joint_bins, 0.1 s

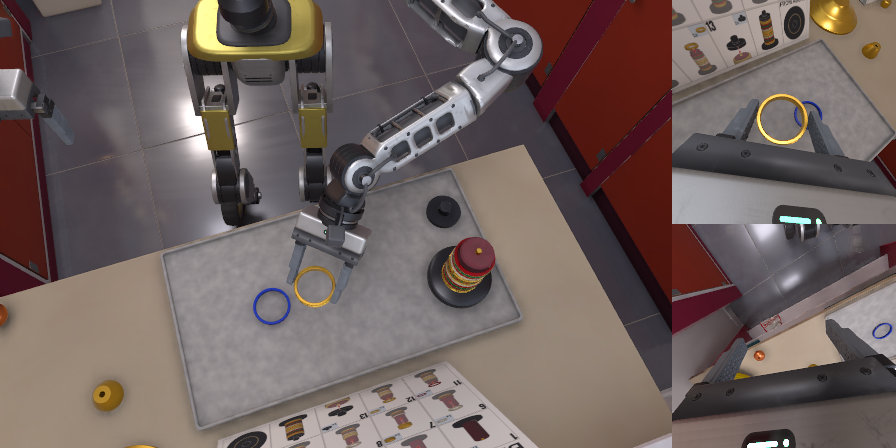R joints -14 131 21 116 -53 76 -146, 361 -299 1091, 0 0 -100, 0 100 0, 110. L joints 80 46 -95 105 47 -46 -130, 557 120 935, 64 -32 -70, -45 -89 0, 68. Torso joints 417. Base. Camera 794 137 1738, -39 2 -92, 4 100 1

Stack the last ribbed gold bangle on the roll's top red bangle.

128 128 128 128 128 128 128 255 130 140 130 134 131 125 129 146 128 128 128 128
